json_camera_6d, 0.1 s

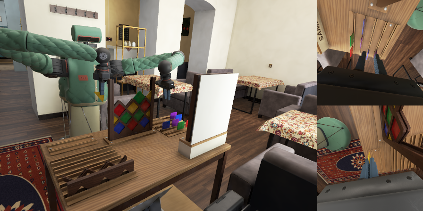R -328 -73 1089, -11 95 28, 63 28 -73, 2. L 57 -53 1281, 8 89 44, -63 -30 72, 24. Base. Camera 554, 8 -95 -31
{"right": {"position": [-0.328, -0.073, 1.089], "rotation": [0.772, -0.094, 0.628, 0.626, 0.284, -0.726], "gripper": 0.002}, "left": {"position": [0.057, -0.053, 1.281], "rotation": [-0.773, 0.336, -0.538, -0.629, -0.295, 0.720], "gripper": 0.024}, "base": [0.000, 0.000, 0.000]}

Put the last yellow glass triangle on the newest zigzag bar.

{"right": {"position": [-0.305, -0.097, 1.094], "rotation": [0.745, 0.057, 0.665, 0.626, 0.284, -0.726], "gripper": 0.000}, "left": {"position": [0.088, -0.009, 1.276], "rotation": [-0.772, 0.380, -0.511, -0.623, -0.287, 0.728], "gripper": 0.024}, "base": [0.000, 0.000, -0.001]}
